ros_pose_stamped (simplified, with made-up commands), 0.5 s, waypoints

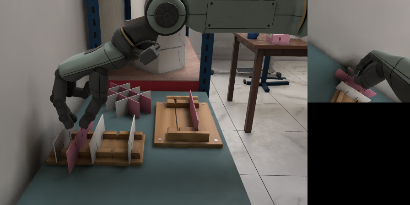R 764 102 906, 20 1 -98, 98 6 20, 6, tips 19 44 148, 31 69 150, 8 69 150, -13 49 79. Base. Camera 573 565 1147, 8 -92 -39, -100 -9 0
pose: {position: {x: 0.7638, y: 0.1015, z: 0.9060}, orientation: {x: 0.682, y: 0.725, z: 0.075, w: 0.069}}
gripper: {position: 0.0058}
thumb: {thumb_x: 0.0193, thumb_y: 0.0437, thumb_z: 0.1484}
index: {index_x: 0.0305, index_y: 0.0686, index_z: 0.1499}
middle: {middle_x: 0.0081, middle_y: 0.0686, middle_z: 0.1498}
ring: {ring_x: -0.0132, ring_y: 0.0485, ring_z: 0.0794}
base: {forward: 0.0000, left: 0.0000, turn_left: 0.000}

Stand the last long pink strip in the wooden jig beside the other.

pose: {position: {x: 0.7638, y: 0.1000, z: 0.8742}, orientation: {x: 0.681, y: 0.724, z: 0.077, w: 0.073}}
gripper: {position: 0.0055}
thumb: {thumb_x: 0.0190, thumb_y: 0.0436, thumb_z: 0.1487}
index: {index_x: 0.0305, index_y: 0.0688, index_z: 0.1503}
middle: {middle_x: 0.0081, middle_y: 0.0679, middle_z: 0.1491}
ring: {ring_x: -0.0132, ring_y: 0.0487, ring_z: 0.0786}
base: {forward: 0.0001, left: 0.0000, turn_left: 0.000}
